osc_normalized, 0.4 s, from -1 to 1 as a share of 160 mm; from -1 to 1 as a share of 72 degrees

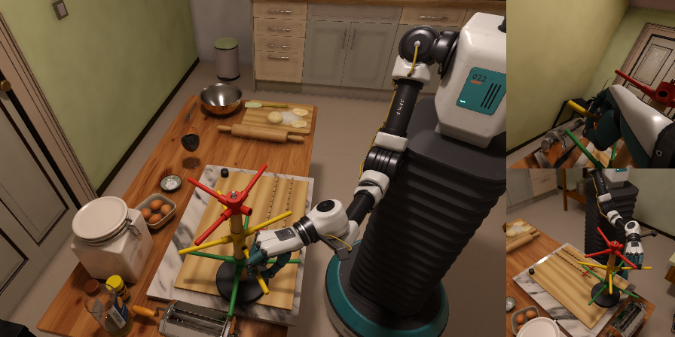R 686 -235 1014, 63 -19 -75, 60 -49 63, 1, tips 18 35 106, 19 56 108, 7 45 63, -10 43 56, -22 42 51. Base. Camera 973 15 1712, -56 -47 -69, -62 78 -3

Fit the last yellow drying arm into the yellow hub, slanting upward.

[-0.022, -0.037, -0.006, -0.003, -0.002, 0.009, 1.00, 0.000, 0.000, 0.000, 0.000, 0.000, 0.000, 0.000, 0.000, 0.000, 0.000, 0.000, 0.000, 0.000, 0.000, 0.000, 0.000, 0.000, 0.000]
